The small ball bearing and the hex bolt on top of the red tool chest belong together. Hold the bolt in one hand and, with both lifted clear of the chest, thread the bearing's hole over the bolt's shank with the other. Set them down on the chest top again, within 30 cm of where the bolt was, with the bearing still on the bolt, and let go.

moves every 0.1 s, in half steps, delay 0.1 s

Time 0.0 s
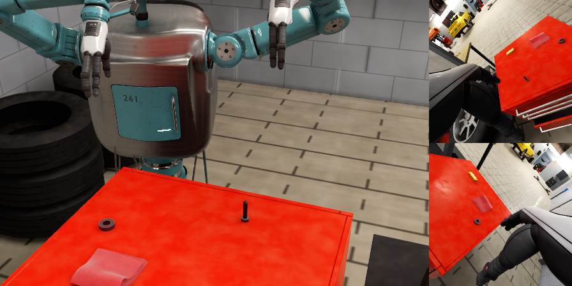C528 R433610531500600500490500401096t515488623i521606624m504606625e363574566 L535597538499600500510500599096t515512623i521394624m504394625e579590605

hold
Rm500498500
Ri498500500m500481499
Ri496500500m500456485
Ri495500500m501444462
Rm502458456
Ri498500500m502481468
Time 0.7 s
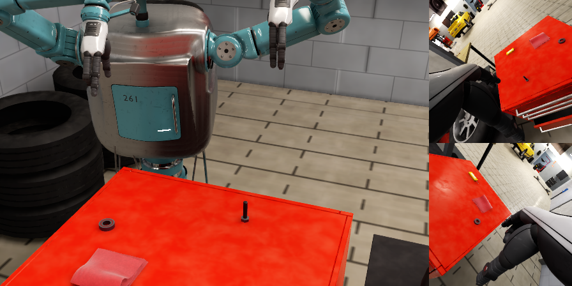C528 R433610531500600500490500401073t515488623i517605624m505548592e363574566 L535597538499600500510500599096t515512623i521394624m504394625e579590605

hold
Rm501498493
Rm500500495
Lm500502500
Li498500500m500519499
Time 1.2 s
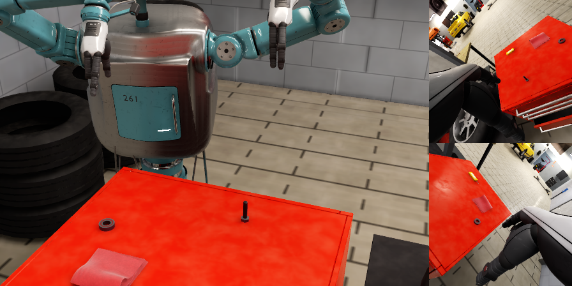C528 R433610531500600500490500401072t515488623i516605624m506543575e363574566 L535597538499600500510500599096t515512623i521394624m504394625e579590605

Li496500500m500544485
Li495500500m501555462
Lm502542456
Li498500500m502519468
hold
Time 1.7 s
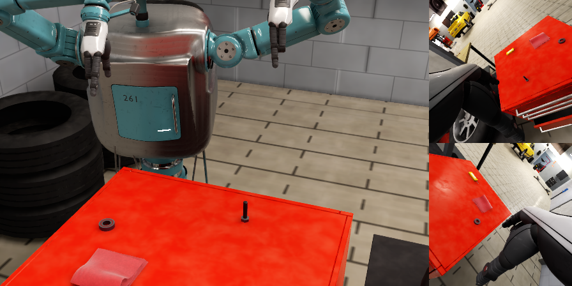C528 R433610531500600500490500401072t515488623i516605624m506544574e363574566 L535597538499600500510500599071t515512623i516396624m506456582e579590605

Lm500502493
Li499501500m500500495
R499510492499500498500t500506501i499494501 L499514492501500508500t500494501i499506501
R501526479499498496500t500511501i499489501 L499538477502498518500t500489501i500511501
R503544465500498494500t500512501i500489501 L498558463503498528500t500488501i500514501
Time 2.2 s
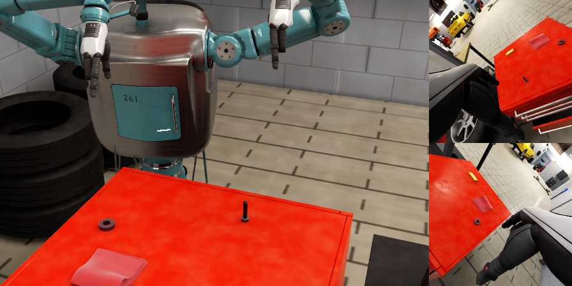C528 R433613529501600500490500400063t515493624i515599625m506544574e363575565 L534600536493600500510500600063t515507624i515401625m506456574e580595603

R503556457499496492500t500511499i500488495 L498568456501498535500t500487500i500513500
R503564451499496490500t500511494i500487488 L496572455502496537500t500488500i500513500
R502568449499496490500t500513486i501486483 L496574455502496537500t500487500i500512500
R502568447499496490500t500511484i500494490 L496574455501496535500t500494500i500506500
R502568447499496490500t500504491i501497493 L496574455503496535500t500495500i500505500
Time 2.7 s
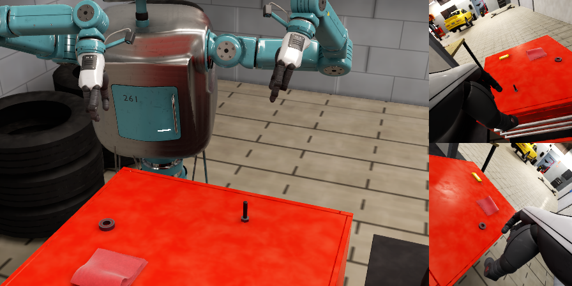C528 R434629516509600500494500400032t516513613i516578610m506544574e359587559 L533619524461592501506502600035t515489624i515420625m506456574e582625592

R503568446499496490500t500501497i500501500 L496574455503498535500t500497500i500502500
R504566448499496490500t500502500i500498500m500500499 L496574455502498537500t500497500
R504568448499496490500t500502497i500499499m500499500 L496576457502496537500t500501500
R502568447499496490500t500501501i500498499m500500499 L496576457502496537500t500496500i500505500m500500499
R501566445499496490500t500504500i501495498m500500497 L495574453501496535500t500498500i500501500m500501500
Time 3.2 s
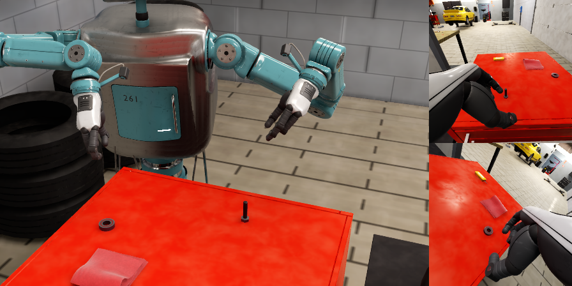C528 R435647502518598500497501400029t516516608i516577608m506543574e358601554 L531638512432574501503502600032t515486624i515423625m506456574e573652589

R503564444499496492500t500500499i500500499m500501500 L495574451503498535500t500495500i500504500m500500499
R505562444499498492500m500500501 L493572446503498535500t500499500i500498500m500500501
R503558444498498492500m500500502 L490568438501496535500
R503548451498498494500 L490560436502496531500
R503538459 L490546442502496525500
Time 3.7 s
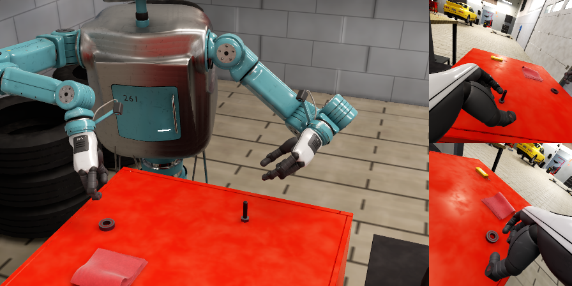C528 R437663488525597501500501400029t516516607i516577607m506544574e362612551 L528655497413549500501500600028t515483624i515423625m506457575e562666585

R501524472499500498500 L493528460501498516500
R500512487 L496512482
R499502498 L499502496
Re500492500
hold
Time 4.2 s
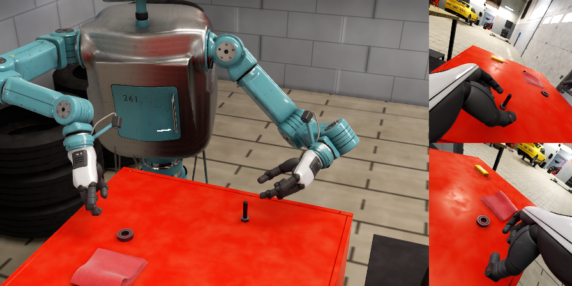C528 R437666484526597501500500400029t516516607i516577607m506544574e363614550 L527659492409542500500500600029t515483624i515423625m506456575e559668581

hold
hold
R503500497
R518500486
R537502471
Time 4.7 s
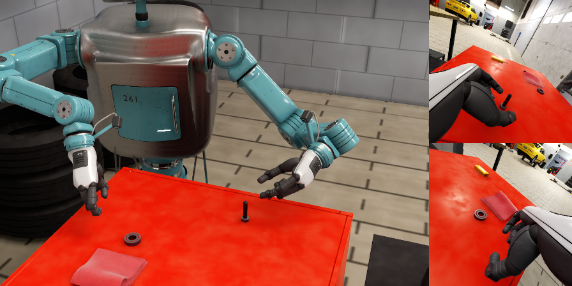C528 R438666483526597500500500400029t516516607i516577607m506544574e365614549 L527658492410543500500500600029t515483624i515423625m506456575e559668582

R552502460
R558502453
R555502457
R543502465
R525502479
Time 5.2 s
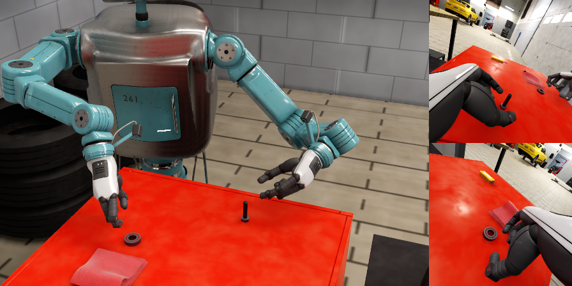C528 R452666473526597501500501400029t516516607i516577607m506544574e384616546 L527659492410543500500500600029t515483624i515423625m506456575e559668582

R508500493
hold
hold
hold
R507510483 L491520480t500495500i500505500
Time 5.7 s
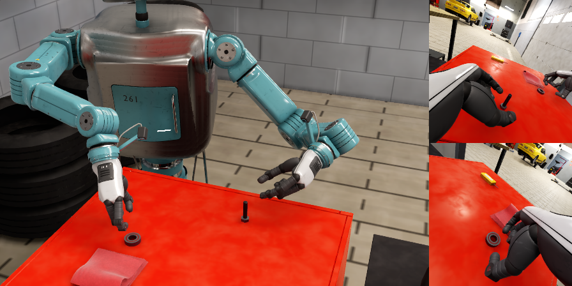C528 R453666472526597501500500400029t516516607i516577607m506544574e386616546 L527659492410543500500500600029t515483624i515423625m506456575e559668582

R513522468 L481538462
R513534468 L474548458i500505500
R508534480 L474542466t500496500i500505500
R503528491 L473530482t500496500
R501524496 L474524492t500499500i500501500
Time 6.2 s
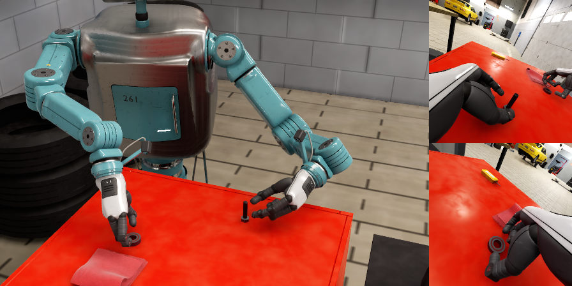C528 R455674466526597501500501400029t516516607i516577607m506544574e395622546 L521668484409542500500500600019t516477624i515430625m506457575e553670576

R499520498 L479516499t500495499i500505499m500500499
R500516500 L481510500t500498500i500501500
R501510502 L490506501t500496499i500505499
Lt500491498i501509498m500500497
Lt499501500i499499500m500500501
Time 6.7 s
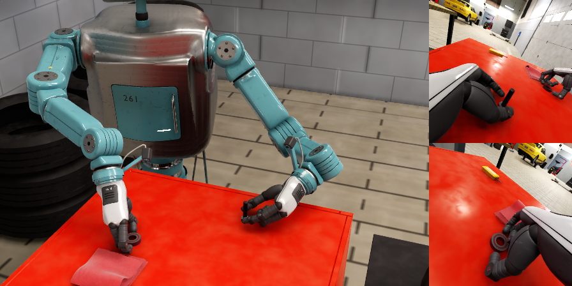C528 R455676466526597500500500400028t516517607i516577607m506544574e395623546 L517671484410543500500500600011t516472623i516436624m506457573e551672576

Li499496501
hold
R502506499t501506500i501495501 Lt500497501i500504501
R502504499 L499502498t500489500i501511500
R501502497 Lt501496499i501504499m500500499
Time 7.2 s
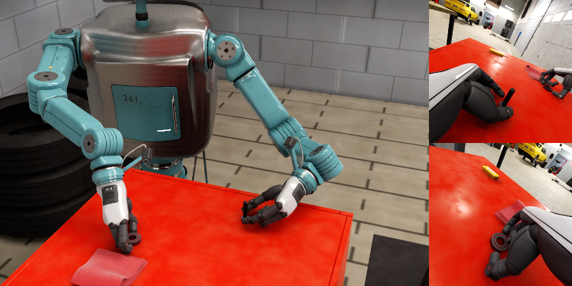C528 R455676466526597501500501400023t517520607i517573608m506544574e396623546 L517671484410543500500500600009t515470624i515437626m506457574e551672576

Rt500503500i500495500 Lt501491498i501509497m500500498
Ri500495500 Lt500498500i500503500m500499500
Rt500499500i501495500 Lt500499501i500501501m500500501
Rt499498499i500499499 Lt500503501i500497501m500500501
Rt500502499i501497498m500500498 Lt500493498i501507498m500500498
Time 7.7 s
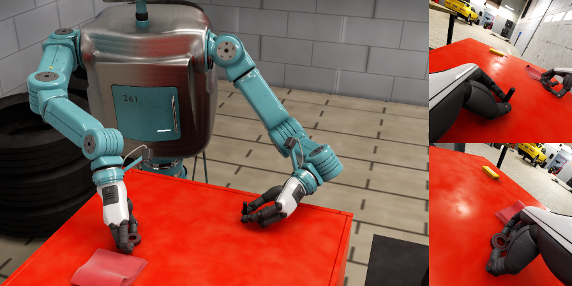C528 R455676466526597501500500400019t517521606i517568608m506544574e396623546 L517671483410543500500500600002t515466624i516442625m506456574e551672576

R501494502t500506498i501494497m500500497 Lt501486496i502513496m500500497
R501480502t500507498m500500497 Lt501485495i502515495m500500497
R501464502t501508498i501491498m500500497 L500494500m500500497
R503450503t501505499i501494499m500500497 L499482503t501486496m500500497
R503432503t501504499m500500497 L495464504m500500497
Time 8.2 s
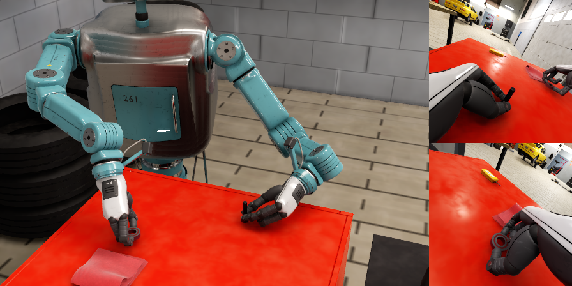C528 R456670466526597500500500400017t517524607i517568608m506544570e395620546 L517670483410543500500500600000t515463624i516444625m506456570e552671576

R502412506t500505498m500500497 L493450504m500500497
R506404517t500506498i501492497m500500497 L476446510
R516406535m500500497 L451446523t502489496i502512496m500500497
R525428557t501507497i501491496m500500497 L425458535t502490496i502510496m500500497
R536458579 L411478542t502491497i502509497m500500497
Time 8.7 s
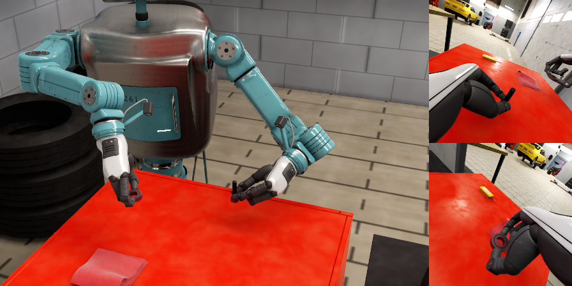C528 R459648473526597500500500400017t517524607i517568608m506544565e391607546 L507657488410543500500500600000t515463624i516444625m507456566e553670577

R541484592m500501498 L406494546499500503500t501493497i501508497m500500497
R541496594 L407498543t501491497i501509497m500499498
R536498585 L416498540t501489497i501510496
R532500572 L431500533t502487496i502512495
R526500555 L447500526i502513495
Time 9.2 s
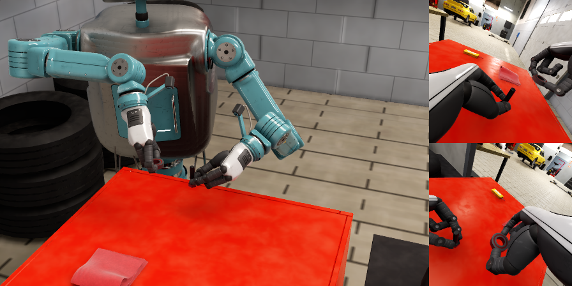C528 R468645496526597500500500400017t517524607i517568608m506545563e387601548 L485656498409542499499500600000t515463624i516444625m507455563e548677581

R520500542 L458500520
R511500528 L472500511i502512495
R504500513
L498500501
hold
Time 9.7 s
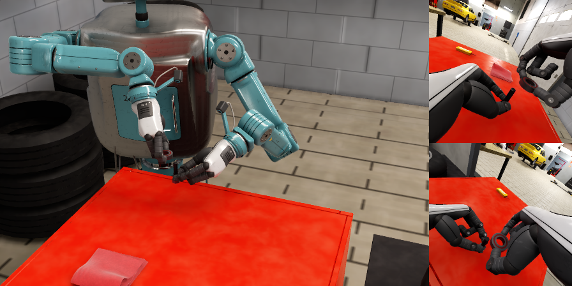C528 R471645502526597500500500400017t517524607i517568608m506545563e388600548 L478656501409542500500500600000t515463624i516445625m507455563e546678581

hold
R511502496 L500500500502500499500t502486495
R522504495 L501500502504500501500
R526506496499500498500 L501500502504500501500
R522508497
R516514497 L500500500502500499500
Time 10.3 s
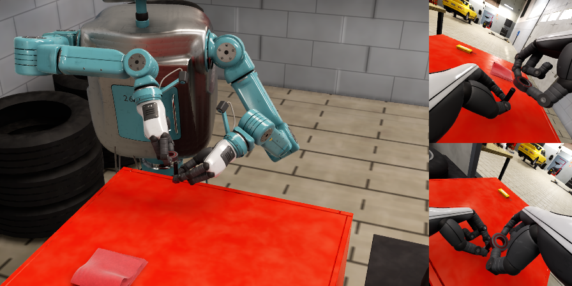C528 R475646501526596500500500400017t517524607i517568608m506545563e392601548 L478656501409542501500498600000t515463624i516444625m507455563e546678581

R508520498501500497500 L500500500
R504524499500500494500
R500526500500500487500
R498524501501500483500
R496522501499500479500
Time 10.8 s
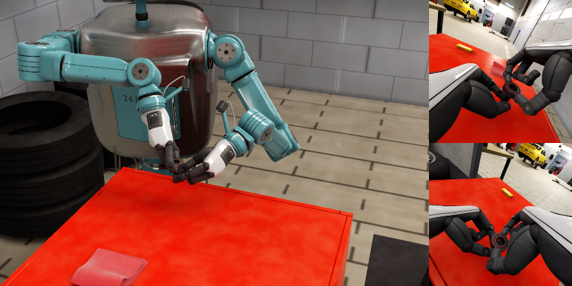C528 R477652501532595501500501400017t517524607i517568608m506545563e390605547 L478656501409542501500497600000t515463624i516444625m507455563e546678580

R498512501499500485500
R500504500
hold
hold
hold
R500520500 L500520500
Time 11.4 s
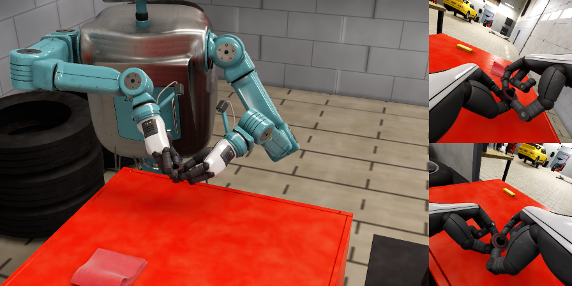C528 R477654501540592501500501400017t517524607i517568608m506545563e387608546 L478656501409542501500497600000t515463624i516444625m507455563e546678580

R500540500 L500540500
R500552500 L500552500
R500548500 L500550500
R500540500 L500540500
R500532500 L500532500
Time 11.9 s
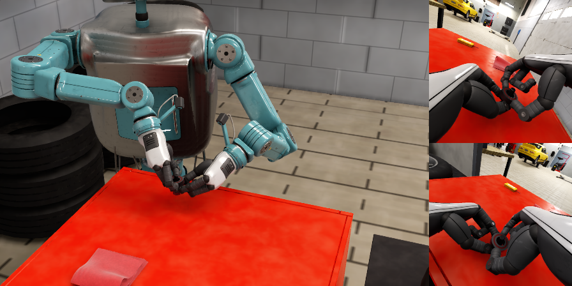C528 R477665501540592501500501400017t517524607i517568608m506545563e387614546 L478667501409542501500497600000t515463624i516444625m507455563e545681586

R500524500 L500524500
R501518502 L500518500
R500508500
hold
hold
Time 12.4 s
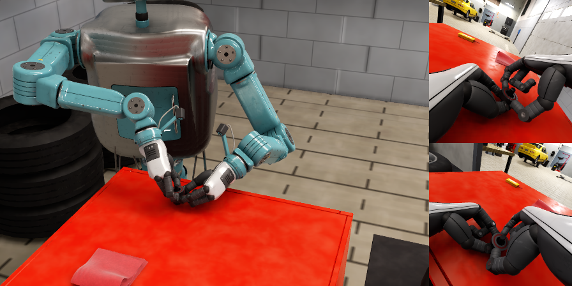C528 R477669501540592501500501400017t517524607i517568608m506545563e388616545 L478671501409542501500497600000t515463624i516444625m507455563e544682588

hold
Lt501493498i501507498
Lt499500500i500501500
Lt500501500i500499500
Lt500502500i500499500
Lt500502500i500498500
Lt500502500i500497500
Lt500504500i499495500m500502503
Lt500504500i499495500m500501504
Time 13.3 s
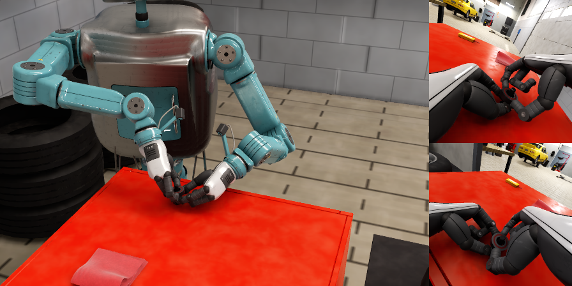C528 R477669501540592501500501400017t517524607i517568608m506545563e388616545 L478671501409542501500497600004t515466624i516441625m507455563e544682588

Lm500501508
Lt500502500m500499505
L508500499i500499500m500500503
L523500501m500500502
R500504500501500502500 L542498499
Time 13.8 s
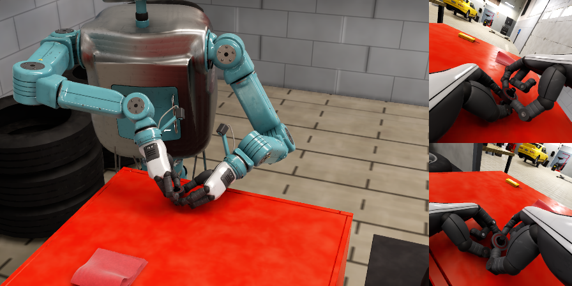C528 R477669501540592501500501400017t517524607i517568608m506545563e388616545 L480671501409542501500497600009t515470624i515436625m507456570e545681588

R500510500501500508500 L554494499m500500502
R501514502500500513500 L563484500m499500502
R501516502499500515500 L568470501m499500502
R500518500501500515500e517512501 L561462499m500500502
R500516500500500513500e517520501 L550466498
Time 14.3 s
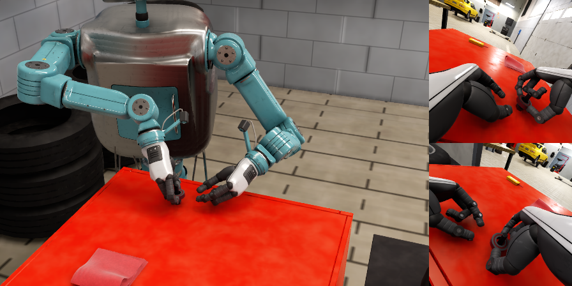C528 R477673501531595500500500400017t517524607i517568608m506545563e392617546 L495667501409542501499497600009t515470624i515436625m506457573e554676590

R500512500501500508500e511516501 L534476500m500500501
L517488501
R500500500
hold
hold
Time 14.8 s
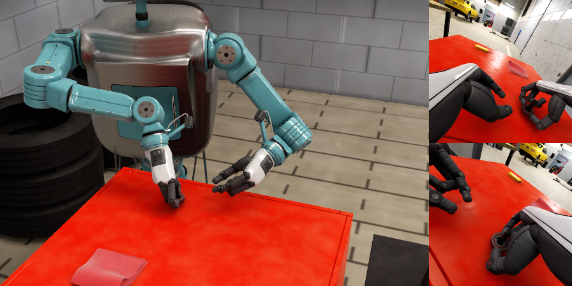C528 R477675501527596501500501400017t517524607i517568608m506545563e393619546 L501663501409542501500497600009t515470624i515436625m506457574e556674590

Rt499505498i501493498
Rt500502499i501497499
Rt500499500i500501500
Rt500498500
Rt500497500i500502500
Rt500497500i500502500
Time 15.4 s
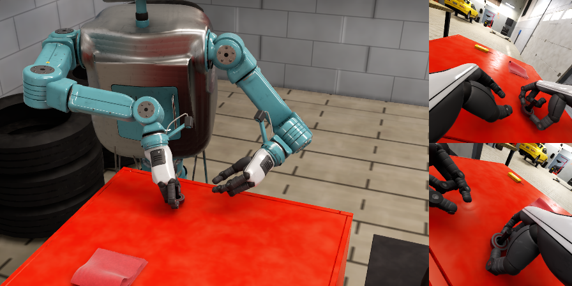C528 R477675501527596501500501400020t517522607i517570608m506545563e393619546 L501663501409542501500497600009t515470624i515436625m506457574e556674590

Rt499495500i499506500m500500502
Rt499497500m500499505
Rm500500506
Rm500500506
Rm500500506
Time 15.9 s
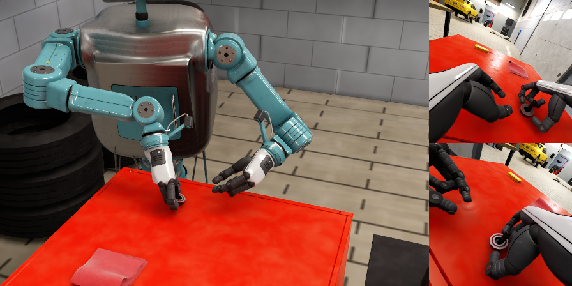C528 R477675501527596501500501400027t516518607i516576608m506544568e393619546 L501663501409542501500497600009t515470624i515436625m506457574e556674590

R496488499m500499505e494506500
R490474501e487508500
R482462502e481496500
R475452500
R464440499
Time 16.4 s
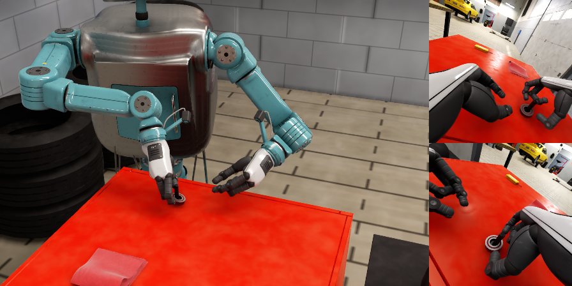C528 R474668501527596501500501400026t516518607i516576608m506543574e389618546 L501663501409542501500497600009t515470624i515436625m506457574e556674590

R458434501
R458440501
R466450500
R481472500
R494490500
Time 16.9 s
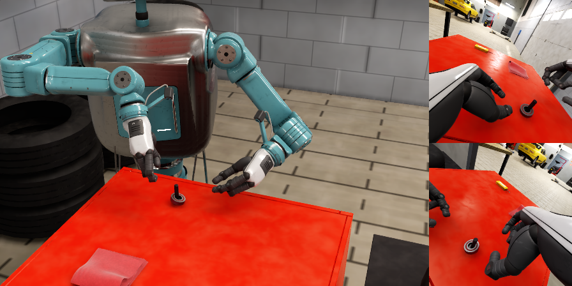C528 R465654501527596501500501400026t516518607i516576608m506543574e380610546 L501663501409542501500497600009t515470624i515436625m506457574e556674590

hold
hold
hold
hold
hold
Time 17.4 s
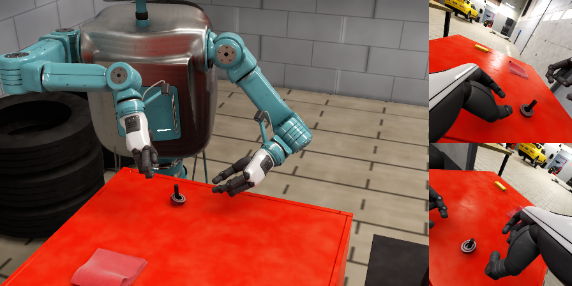C528 R464653501527596501500501400026t516518607i516576608m506543574e380610546 L501663501409542501500497600009t515470624i515436625m506457574e556674590

hold
hold
hold
hold
hold
